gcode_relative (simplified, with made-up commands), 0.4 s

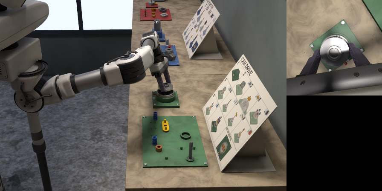R 628 457 961, 33 -3 -94, -12 -99 -1, 67. Base. Camera 924 -1001 1734, -23 84 -49, 97 26 -1

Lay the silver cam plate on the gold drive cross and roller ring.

G91 G1 X0.6 Y0.3 Z-6.7 A0.0 B0.0 C0.0 S60.2
